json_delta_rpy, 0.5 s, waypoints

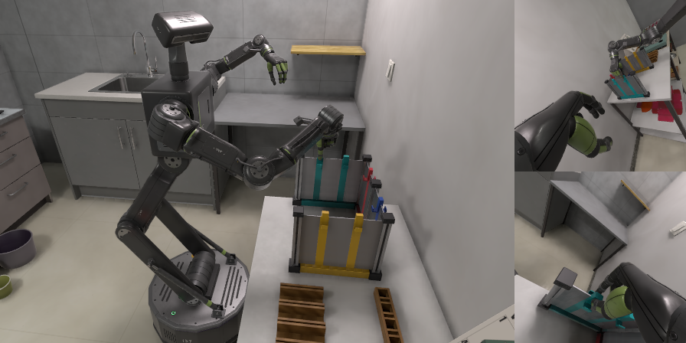R 531 3 228, 0 4 -100, 6 100 4, 1, tips 16 34 125, 16 56 126, 7 45 63, -10 43 56, -22 41 51. L 341 426 387, 22 -26 -94, -60 72 -35, 44, tips 15 -17 124, 23 -76 125, 6 -76 125, -10 -40 66, -21 -39 60. Base. Camera 427 -1115 793, -10 86 -50, 99 12 0

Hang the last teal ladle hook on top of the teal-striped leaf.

{"right": {"position": {"x": -0.1, "y": 0.1, "z": 2.0}, "rotation": {"roll": -0.1, "pitch": 0.0, "yaw": 0.0}, "grip": 0.06, "thumb": {"thumb_x": -0.1, "thumb_y": -4.8, "thumb_z": 0.0}, "index": {"index_x": -1.1, "index_y": 4.5, "index_z": 0.1}, "middle": {"middle_x": 0.0, "middle_y": 0.0, "middle_z": -0.2}, "ring": {"ring_x": -0.5, "ring_y": -0.5, "ring_z": 0.5}, "little": {"little_x": 0.4, "little_y": 0.0, "little_z": -0.1}}, "left": {"position": {"x": -0.1, "y": 0.3, "z": -0.1}, "grip": 0.47, "thumb": {"thumb_x": 0.2, "thumb_y": 0.3, "thumb_z": 0.1}, "index": {"index_x": 0.0, "index_y": 0.0, "index_z": -0.2}, "middle": {"middle_x": 0.0, "middle_y": 0.1, "middle_z": 0.0}, "ring": {"ring_x": 0.0, "ring_y": 0.0, "ring_z": -0.5}, "little": {"little_x": 0.2, "little_y": 0.0, "little_z": 0.0}}, "base": {"forward": -0.2, "left": -0.3, "turn_left": 0.0}}
